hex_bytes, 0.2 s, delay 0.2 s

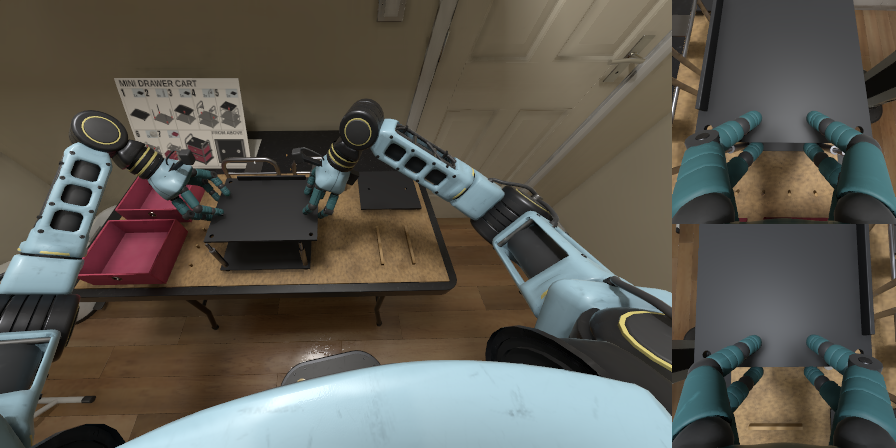R -51 414 356, -44 90 -2, -2 1 100, 44, tips 19 -30 131, 19 31 131, -19 30 131, -19 -31 131. L -285 413 348, 55 83 1, 3 0 -100, 44, tips 19 30 131, 19 -30 131, -19 -31 131, -19 30 131. Base. Camera 601, 0 82 58, 100 0 0

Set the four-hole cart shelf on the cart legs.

7F37FC83A8008008009918008008008008008008008008008008008007D58008318008008009A6800800800800800800800800800800800800800800800
